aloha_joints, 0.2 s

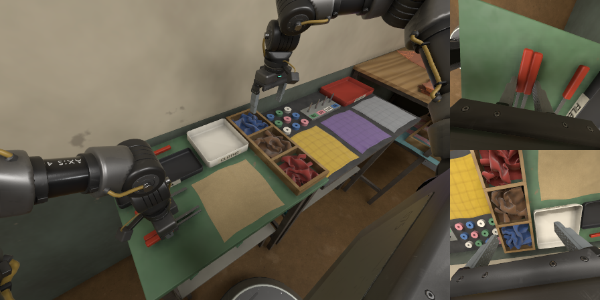R joints 125 31 -126 95 -72 28 149, 553 -299 225, 0 0 -100, 0 100 0, 110. L joints 104 18 -125 115 -57 0 92, 454 153 32, 0 -1 -100, 100 -1 0, 31. Torso joints 746. Base. Camera 190 175 615, 52 -43 -74, -60 -80 5
[1.815, 0.311, -2.173, 2.001, -0.993, 0.006, 1.611, 0.28, 2.187, 0.550, -2.194, 1.657, -1.257, 0.491, 2.592, 1.00, 0.746, 0.000, 0.000, 0.000]

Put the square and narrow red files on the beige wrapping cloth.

[1.839, 0.290, -2.146, 2.013, -1.011, 0.035, 1.646, 0.19, 2.186, 0.550, -2.194, 1.656, -1.257, 0.491, 2.591, 1.00, 0.746, 0.000, 0.000, 0.000]
